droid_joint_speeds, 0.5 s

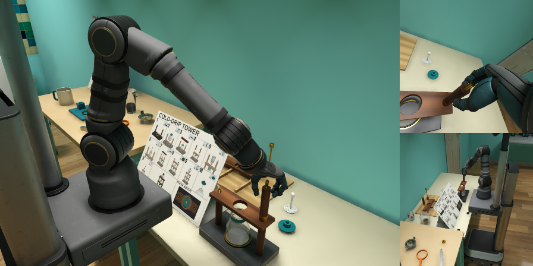R joints 57 7 -4 126 54 26 -66, 323 -298 254, 8 14 -99, 81 -59 -2, 31, tips 13 17 105, 17 61 105, 4 61 105. Torso joints 569. Base. Camera -191 -627 708, 60 67 -44, 74 -67 -1

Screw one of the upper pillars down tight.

[0.34, 0.96, -0.02, -0.97, -0.03, 1.53, -0.03, 0.62, 0.000, 0.000, 0.000, 0.000, 0.000, 0.000, 0.000, 0.000, 0.000, 0.000, 0.000, 0.000, 0.000]
